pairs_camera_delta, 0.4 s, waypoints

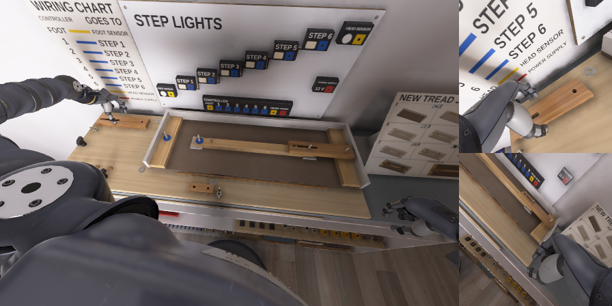R 434 181 452, 0 56 83, -12 -82 55, 8, tips 15 30 125, 15 63 126, 6 43 74, -10 40 66, -21 39 59. L -491 -166 753, -1 62 78, -9 78 -62, 62, tips 15 -8 125, 23 -85 126, 6 -85 125, -10 -40 66, -21 -39 60. Base. Head 26 56. Camera 1469, 0 -56 -83

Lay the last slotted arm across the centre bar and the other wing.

R: position x=+0 y=+0 z=+0 rotation rx=+0.0 ry=+0.1 rz=+0.1 grip=+1 thumb thumb_x=+0 thumb_y=+0 thumb_z=+0 index index_x=+0 index_y=+0 index_z=+0 middle middle_x=+0 middle_y=+0 middle_z=+0 ring ring_x=+0 ring_y=+0 ring_z=+0 little little_x=+0 little_y=+0 little_z=+0 | L: position x=+0 y=+14 z=+19 grip=+1 thumb thumb_x=+0 thumb_y=+0 thumb_z=+0 index index_x=+0 index_y=+0 index_z=+0 middle middle_x=+0 middle_y=+0 middle_z=+0 ring ring_x=+0 ring_y=+0 ring_z=-1 little little_x=+0 little_y=+0 little_z=+0 | base forward=+0 left=+0 turn_left=+0.0 | head pan=-0.2 tilt=+0.0
